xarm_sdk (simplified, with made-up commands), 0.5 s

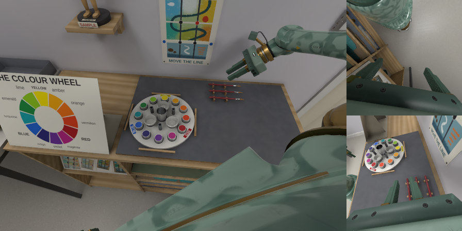R 430 -496 991, 37 60 -71, 85 -53 -1, 28. L 222 275 706, 10 -2 -99, -16 99 -4, 110. Base. Head -30 55. Camera 106 -37 1427, 50 -29 -82, -50 -87 0
right.set_servo_cartesian([430.4, -496.1, 991.5, -179.1, -44.6, 57.1])
right.set_gripper_position(214)
left.set_servo_cartesian([222.4, 275.1, 705.8, -177.9, 5.5, -170.5])
left.set_gripper_position(850)
base.move(0.0, 0.0, 0.0)
head.move(-30.1, 55.1)

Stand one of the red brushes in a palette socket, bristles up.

right.set_servo_cartesian([429.8, -496.9, 970.3, -178.9, -45.0, 56.4])
left.set_servo_cartesian([222.9, 275.3, 705.4, -177.9, 5.5, -170.5])
base.move(-0.1, 0.0, 0.0)
head.move(-30.0, 55.1)
